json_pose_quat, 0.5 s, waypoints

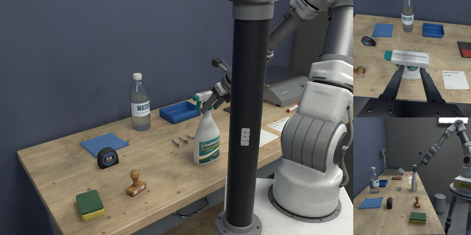R 444 230 216, 46 45 -77, 70 -71 0, 44. Camera -586 169 654, 90 15 -42, 16 -99 -3
{"arm": {"position": [0.444, 0.230, 0.216], "rotation": [0.130, -0.869, -0.358, -0.317], "gripper": 0.044}}

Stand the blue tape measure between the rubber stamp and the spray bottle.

{"arm": {"position": [0.401, 0.206, 0.269], "rotation": [0.130, -0.869, -0.358, -0.316], "gripper": 0.077}}
